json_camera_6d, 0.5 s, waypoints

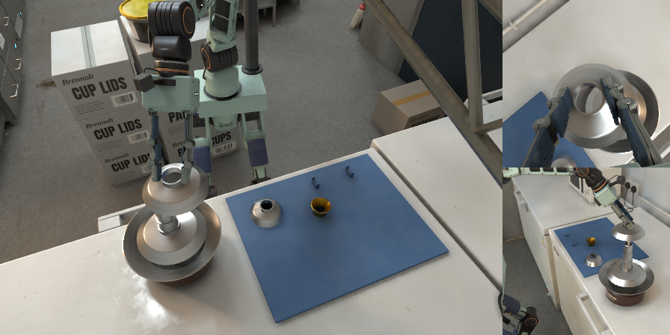R -158 7 670, -5 98 20, -99 -7 10, 45. Base. Camera 870, -2 -66 -75
{"arm": {"position": [-0.158, 0.007, 0.670], "rotation": [-0.108, 0.190, -0.976, -0.993, -0.072, 0.095], "gripper": 0.045}, "base": [0.000, 0.000, 0.000]}

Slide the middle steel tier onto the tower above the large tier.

{"arm": {"position": [-0.202, 0.040, 0.716], "rotation": [-0.087, 0.192, -0.978, -0.996, -0.050, 0.079], "gripper": 0.031}, "base": [0.000, 0.000, 0.000]}
